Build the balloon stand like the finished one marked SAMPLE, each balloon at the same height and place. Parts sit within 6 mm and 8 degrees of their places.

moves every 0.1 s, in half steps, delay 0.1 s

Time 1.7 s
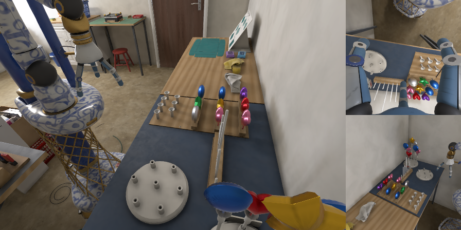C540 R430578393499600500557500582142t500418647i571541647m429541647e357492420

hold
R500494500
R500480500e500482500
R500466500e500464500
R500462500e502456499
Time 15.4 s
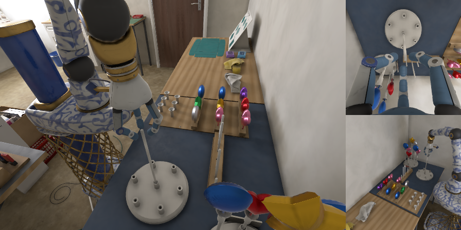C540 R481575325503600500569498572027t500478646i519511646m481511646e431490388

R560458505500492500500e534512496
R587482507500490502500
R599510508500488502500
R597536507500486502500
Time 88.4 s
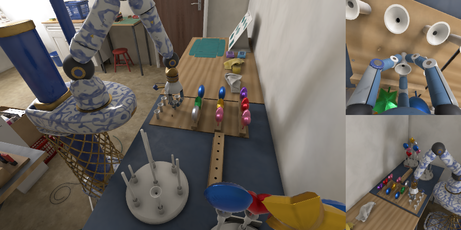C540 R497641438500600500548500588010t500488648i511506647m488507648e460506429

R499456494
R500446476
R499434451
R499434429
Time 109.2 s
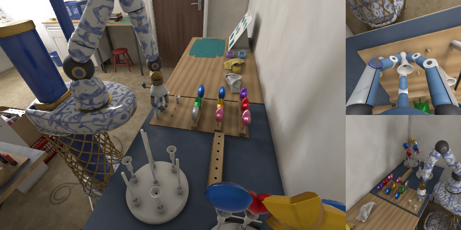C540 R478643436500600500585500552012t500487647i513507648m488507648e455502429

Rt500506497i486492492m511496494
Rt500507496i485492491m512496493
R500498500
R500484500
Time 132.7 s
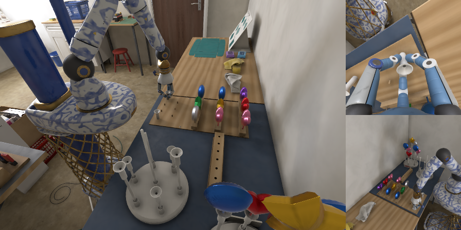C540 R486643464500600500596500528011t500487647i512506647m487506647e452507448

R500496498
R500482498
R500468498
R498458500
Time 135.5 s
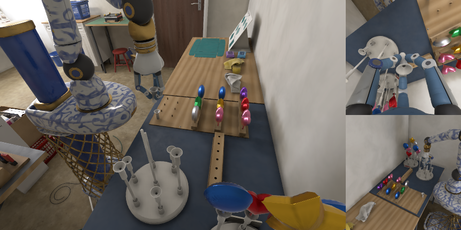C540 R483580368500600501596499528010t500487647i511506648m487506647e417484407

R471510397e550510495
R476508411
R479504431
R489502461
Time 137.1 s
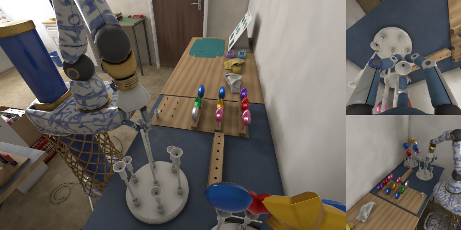C540 R475592346507600501596493528010t500487647i511506647m488505647e431488403

R500526498t500504498i498501498m504500499
R502522498t500506498i496503497m504499499
Rt500508497i494502496m506497497
Rt500508497i492500496m509494496
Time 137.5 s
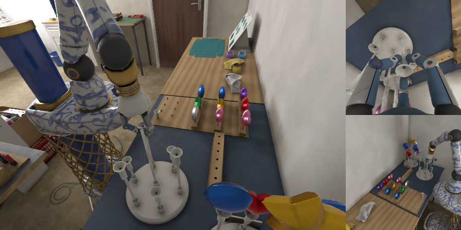C540 R475597346506600502596494528012t500488647i512507647m488509648e433489402

Ri491497497m510491494
hold
hold
Rt500499500i500498500m502498499
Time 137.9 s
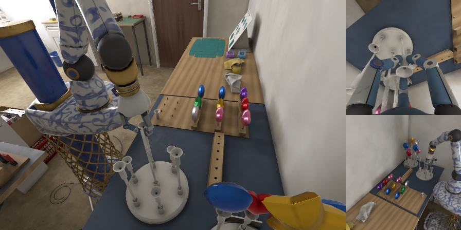C540 R475597346506600501596494528010t500489647i510509647m487508648e433489402

Rt500500499i500499500m501500500
Rt500500499i501501500m500501500
Rt500500499i501502499m499501499
Rt500499500i502502499m499501499
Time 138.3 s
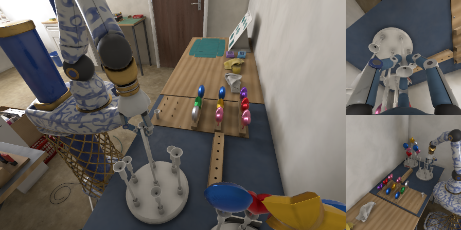C540 R475597346506600501596494528013t500488646i512509647m486509649e433489402

R500496500t500498500i502502499m498501499
R500478500t500493500i506503500m495503500
R498458500t500488500i510505500m492504499
R499446504500502500500t500484500i514506500m489506499
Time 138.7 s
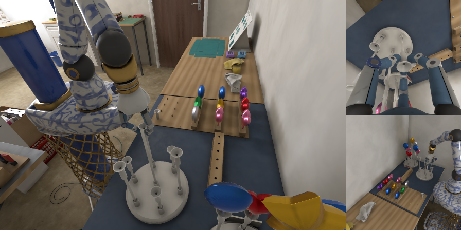C540 R475593346506600501596493528021t500483646i515511646m483511648e432488402

R498444513500506500500i511504500m491504499
R501448540502512502500i506502500
R500460569502520502500m498501500
R500486591502526502500
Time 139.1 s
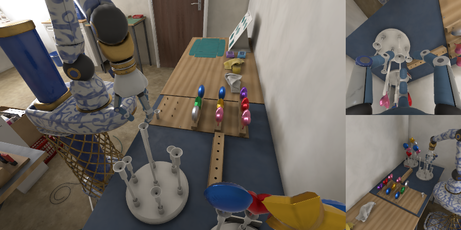C540 R475582352506600501597494522046t500470646i527516646m473515647e422485404

R502514599503532504500
R503540597503534504500
R502554591503536504500
R501560585502538502500
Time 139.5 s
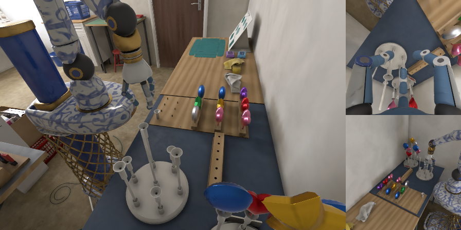C540 R475587372505600500600495499046t500469646i527516646m473516647e409484405

R502564579502538502500
R501566575502536502500
R503568573503536504500
R503568573504536501500
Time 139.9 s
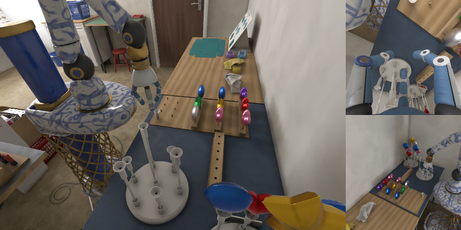C540 R475600388503600500596497473046t500469646i527516646m473516647e413484407

R503570575502536502500
R500572577502536502500
R500572579502536502500e570518548
R498574578502534502500
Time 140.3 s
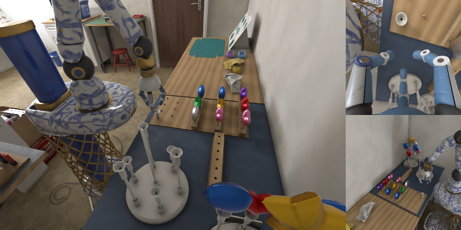C540 R475616404501600500586499448046t500469646i527516646m473516647e426486413

R495572576502530502500
R494560566502522500500
R493546552502516500500
R495526529
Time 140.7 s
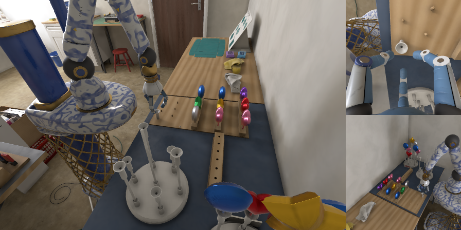C540 R474629419500600499574500433046t500469646i527516646m473516647e440491424

R500508510
hold
hold
hold
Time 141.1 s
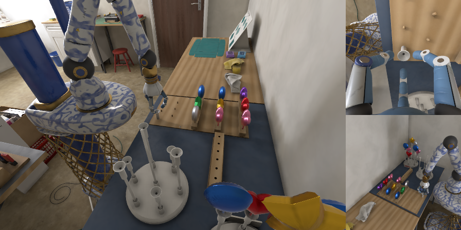C540 R473632421500600500573500431046t500469646i527516646m473516647e443493426

hold
R500514500
R502530500
R502538500
R502536500
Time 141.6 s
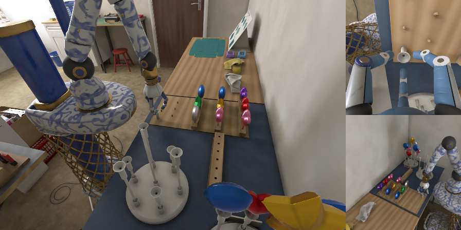C540 R473634421500600500573500431046t500469646i527516646m473516647e446495426

R500534498
R502532498500502498500
R502520500
hold
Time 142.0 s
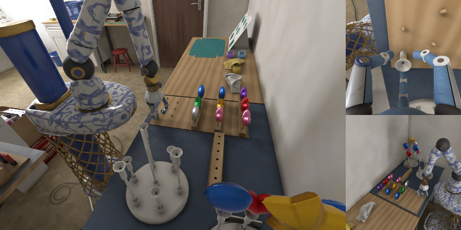C540 R474641421500600500573500431046t500469646i527516646m473516647e455500424

hold
hold
Rt500509500i491495500m509495500
Rt500514501i491495502m509495502
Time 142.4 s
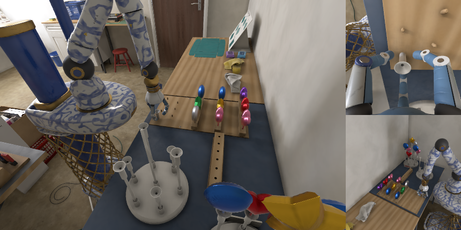C540 R474643421500600500572500431046t500469646i527516646m473516647e456500423

Rt500515501i491495502m509494502
Rt500512500i490494500m511493499
Ri491494499m509494498
Rt500504499m507496498
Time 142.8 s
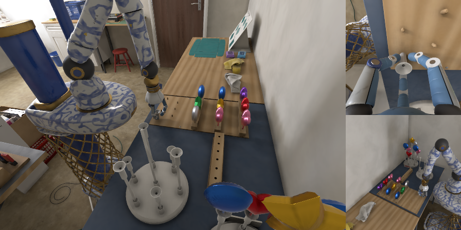C540 R474643421500600500572500431017t500486647i516509648m485509648e456500423

Rt500503499i496497499m504498499
Rt500504499i493496498m506497498
Rt500506498i491495496m508496497
Ri488494495m511495496
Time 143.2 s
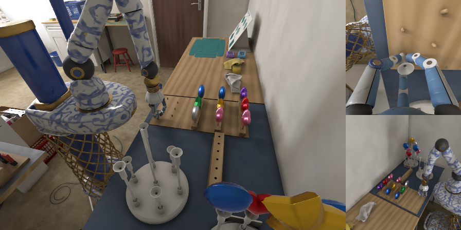C540 R474643421500600500572500431012t500487647i513507648m488507648e455500423

Rt500507496i487493493m512494494
Rt500508495i485493491m513494493
R500498500i484492490m514493491
R500484500
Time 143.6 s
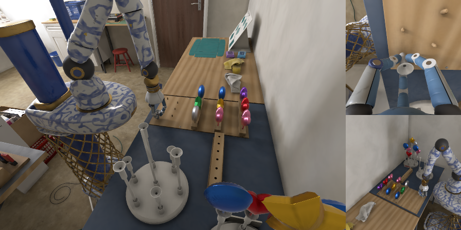C540 R474643421500600500572500431010t500487647i512507648m488506648e455500423

R498466500
R498456498
R501454492
R505442473
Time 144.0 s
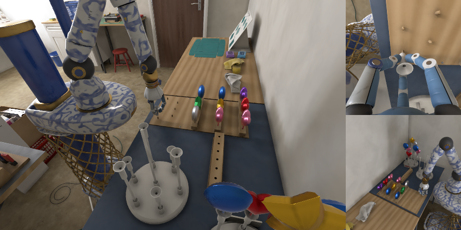C540 R474636421501600500572500431010t500487647i512506647m488506647e449496425

R510428452
R510422433
R512424423
R514426418
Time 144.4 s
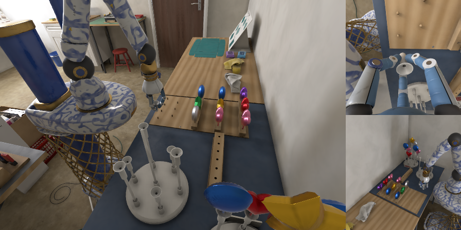C540 R476621410501600501572500431010t500487647i512506647m488506647e435489421

R511428415
R508430411
R508432409
R506436408
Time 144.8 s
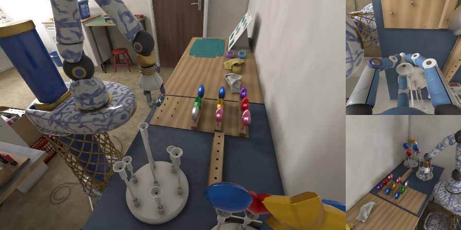C540 R478606392501600501572500431010t500487647i512506647m488506647e424485412

R504438408
R501438406
R501438406
R501438406
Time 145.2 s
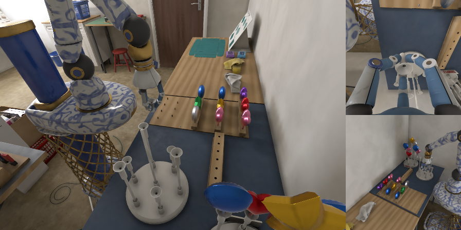C540 R479594376501600501572500431010t500487647i512506647m488506647e420485408

R504440408
R504440408
R504438408
R502438410
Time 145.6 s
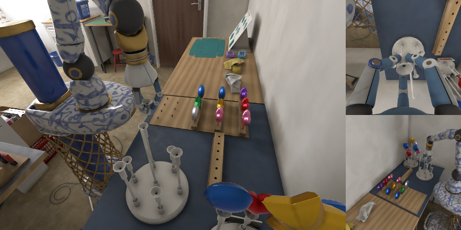C540 R479580354500600501572500431010t500487647i512506647m488506647e424485406

R502438410
R504438410
R504438412e556524472
R503448424
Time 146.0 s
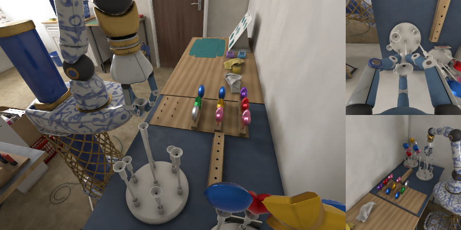C540 R480566335500600501572500431010t500487647i512506647m488506647e433488401

R501460441
R500478467
R500494488
hold
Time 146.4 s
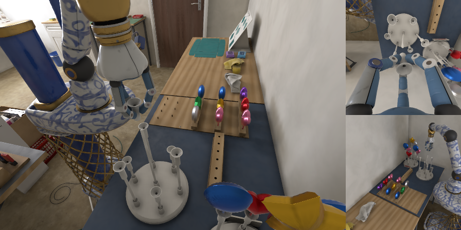C540 R480559324500600501572501431010t500487647i512506647m488506647e441492396

hold
R501516504493500497500
R499532508491500494500
R498540513488500492500
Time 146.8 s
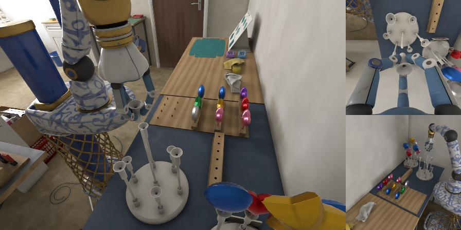C540 R480562325502600498572497431010t500487647i512506647m488506647e440492396

R500540510490500492500
R499534506493500493500
R498526502495500497500
R502520500
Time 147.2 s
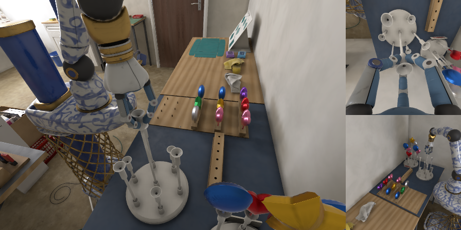C540 R480569326507599492572489431010t500487647i512506647m488506647e435489400

R504518497
R503520493
R503520493
R501514496
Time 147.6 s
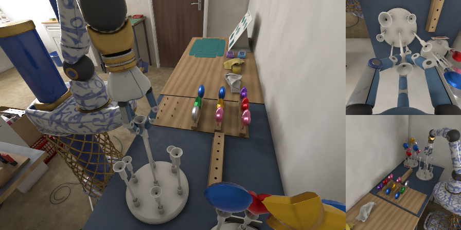C540 R481574326507599492572489431010t500487647i512506647m488506647e436490399

hold
hold
Rt500502500i498499499m503500499
Rt500503500i497499499m504500499
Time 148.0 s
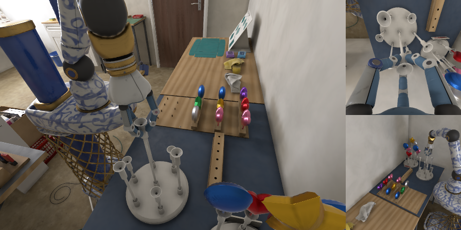C540 R481575325507599492572489431010t500487647i512506647m488506647e437490399

Rm504500499
Rt500501499i498499499m502499499
Rt500499499i499499499m500499499
Rt500498499i500500499m499499499
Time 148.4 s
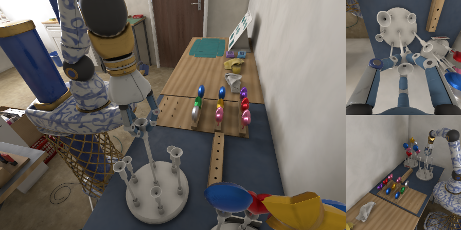C540 R481575325507599491572489431012t500487647i513507648m488507647e437490399

Rt500498499i501500499m499500499
Rt500497500i502501500m498501500
Rt500494500i505503500m495503500
Rt500490500i509506500m491506500
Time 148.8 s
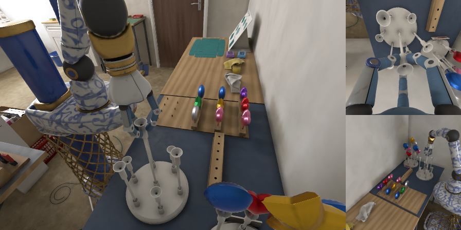C540 R481575325507599492572489431016t500484647i514508647m486507647e437490399

Rt500486500i512508500m488508500
Rt500483500i515509500m485509500
Rt500482500i516509500m484510500
Rt500485500i514508500m486508500
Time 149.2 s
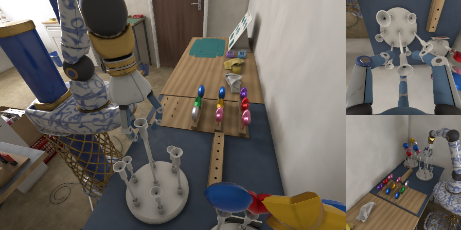C540 R481575325507599492572489431049t500467647i528516647m472516647e437490399

Rt500491500
hold
hold
hold
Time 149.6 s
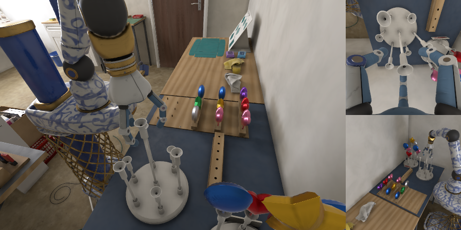C540 R481575325507599491572489431073t500455647i539522647m462522647e437490399

hold
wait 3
R500496500
R500478500
R500458500
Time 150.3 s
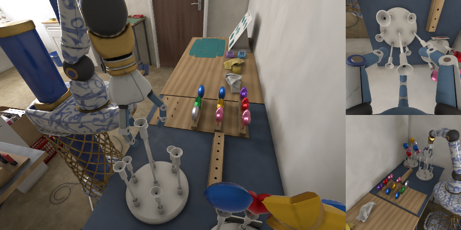C540 R481574325507599492572489431074t500455647i539523647m461522647e437490399

R500448502500498498500
R505444505500496500500
R526442518502488500500
R548444532502480500500
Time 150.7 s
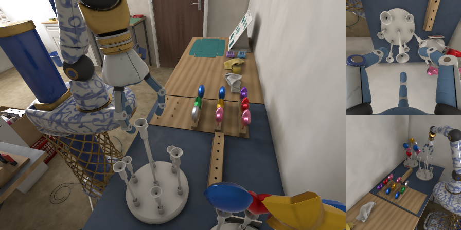C540 R482563326507599492573489433074t500455647i539523647m461522647e434489400

R569466546504472499500
R581492554504468499500
R585516556504466497500
R581530554504464497500e538514509
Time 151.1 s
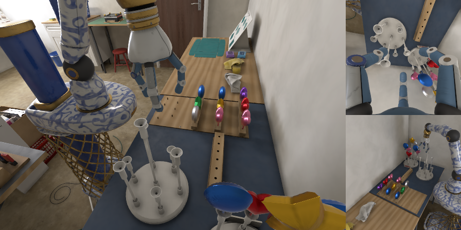C540 R497558336509599496586490449074t500455647i539523647m461522647e437490401

R575536554504464497500
R572538550503464495500
R567540545503464495500
R565540543503464495500
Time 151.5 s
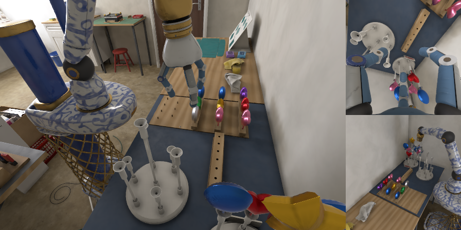C540 R512566347511599501596489473074t500455647i539523647m461522647e445493402

R563542543503464493500
R561542544503464493500
R560542542503464493500
R562542540503464493500
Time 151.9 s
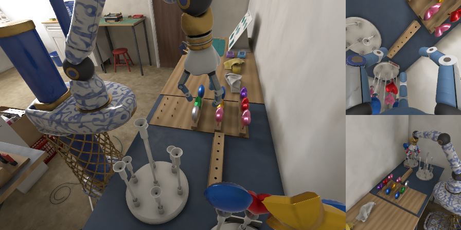C540 R526575357514599506599486499074t500455647i539523647m461522647e452497402

R560542542503464491500
R561542544501464492500
R563542543501466492500
R563544545501466492500
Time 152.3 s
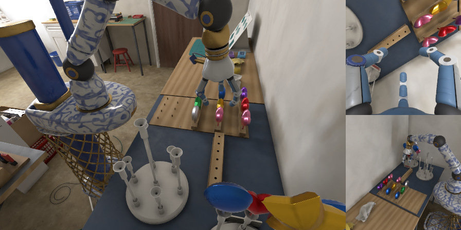C540 R537583365516598511596482521074t500455647i539523647m461522647e460503401

R565546545502464489500
R567548547502464489500
R570550548500466490500
R572552550500466490500
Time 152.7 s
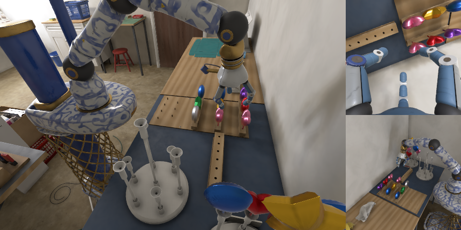C540 R553594376518597517585476548074t500455647i539523647m461522647e468512399

R574552552500468488500
R574552550500472490500
R565544545501478492500
R549534534501484492500
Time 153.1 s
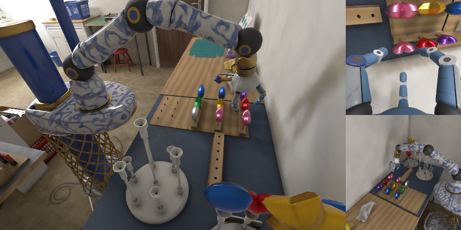C540 R568605387520596521570471565074t500455647i539523647m461522647e478525398

R526518518499492494500
R509504506
hold
hold
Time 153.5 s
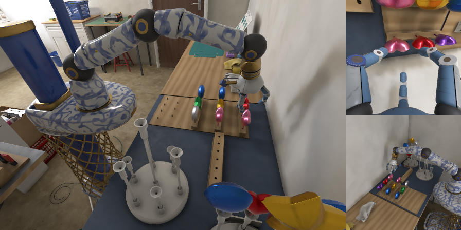C540 R573608390521595522566469569074t500455647i539523647m461522647e482533398

hold
hold
R500520500t500505500i495497500m505498500
R500542500e511518506
R502552500t500505500m505498500
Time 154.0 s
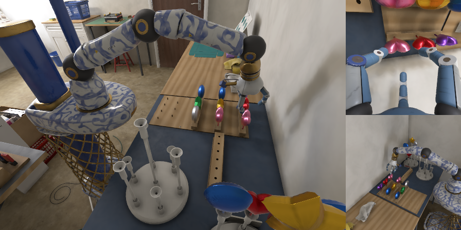C540 R573611390521595522566469569070t500457647i537522647m463521647e482533398

R500552500t500505500i495497500m505497500
R500550498t500505500i495497500m504497500
R500552500t500505500i495497500m505497500
R502550500t500505500i495497500m505497500
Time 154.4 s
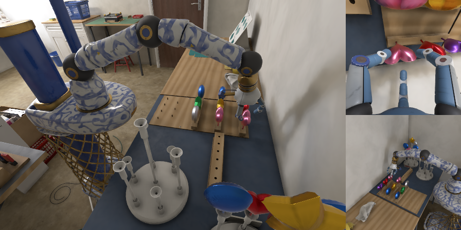C540 R573622390521595522566469569057t500463647i532518647m468518647e484538399

R502546500t500505500i495497500m505497500
R500528500t500505500i495497500m505497500
Rt500505500i495497500m505497500
Rt500505500i495497500m505497500
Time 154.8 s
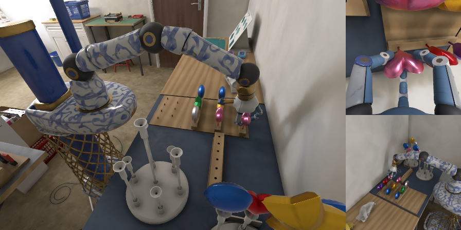C540 R573630390521595522566469569044t500470647i526515647m474515647e486542398

Rt500505500i495497500m502499500
Rt500502500i497498499m503498499
Rt500505498i493497497m508495497
Rt500507496i490495495m513492494
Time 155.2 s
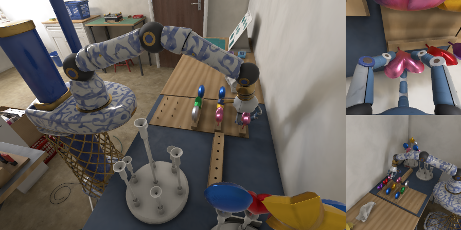C540 R573630390522595522566469569040t500472647i523513647m475515648e486542398

Rt500507497i491496496
hold
Ri492498497m510493496
hold
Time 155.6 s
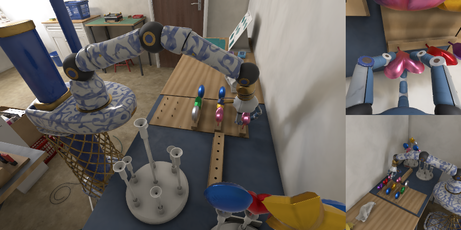C540 R573630390522595522566469569036t500474646i521511646m476514646e486542399

Rt500503499i495500499m507495497
hold
Ri496500499
R500496500m506496498
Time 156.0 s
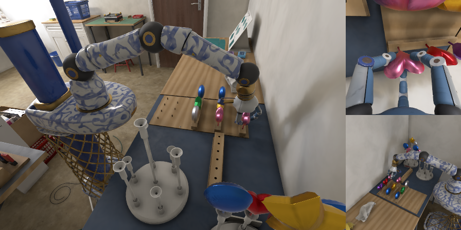C540 R573630390522595522566469569036t500474646i521512646m476513646e486542399

R500482500t500502499i497500499m505497498
R500468498t500501500i498501500m504497499
R492458491
R484454480
